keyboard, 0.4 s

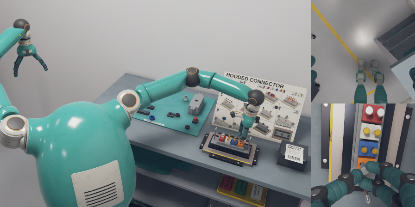R 444 921 1146, -3 99 12, 24 -11 96, 0, tips 0 -9 145, 12 11 147, -12 0 144. L -613 758 1429, 0 100 0, 89 0 46, 126, tips 0 75 145, 12 -74 147, -12 -74 147. Base. Camera 1031, 2 55 84, 100 -4 0

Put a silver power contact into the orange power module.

R> d3 f5 s2
